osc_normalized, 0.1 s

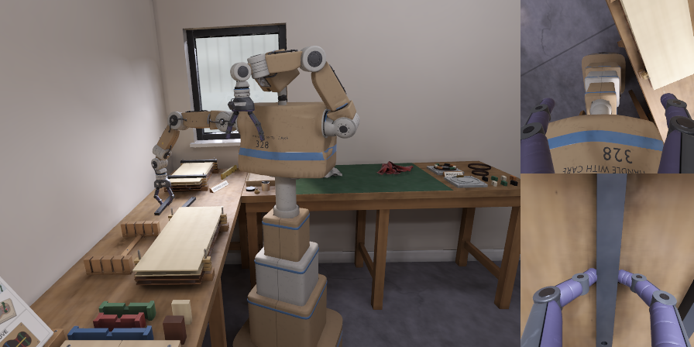R 61 -719 16, 0 0 -100, -40 92 0, 19, tips 0 -18 146, 0 18 146. L 279 -51 465, 0 0 -100, 0 -100 0, 126, tips 0 75 146, 0 -74 147. Base. Camera 1358 563 688, -85 -44 -29, -45 89 -5

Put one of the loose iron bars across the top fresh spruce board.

[0.001, -0.001, 0.059, 0.000, 0.000, 0.000, 0.93, 0.000, 0.000, 0.000, 0.000, 0.000, 0.000, 0.001, -0.004, 0.000, 0.000, 0.000, 0.000, -1.00, 0.000, 0.000, 0.000, 0.000, 0.000, 0.000, 0.000, 0.000, 0.000]
